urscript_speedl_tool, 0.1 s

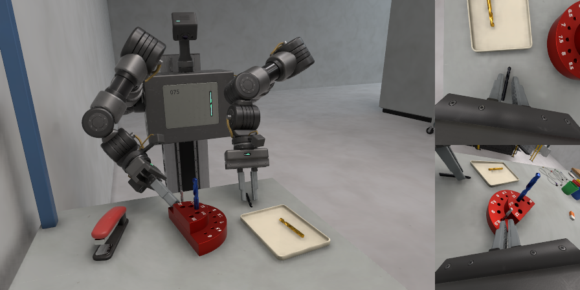R -119 333 649, 69 52 -51, -17 -57 -80, 5. L 69 361 719, 3 91 -42, -100 -1 -9, 18. Camera 1230, -1 29 96, 100 4 0

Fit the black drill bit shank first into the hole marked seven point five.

speedl(in_tool([0.000, 0.000, 0.000, 0.00, 0.00, 0.00]), a=5) # right
rq_move(237) # right
speedl(in_tool([0.038, -0.007, 0.005, -0.02, -0.75, -0.02]), a=5) # left
rq_move(212) # left
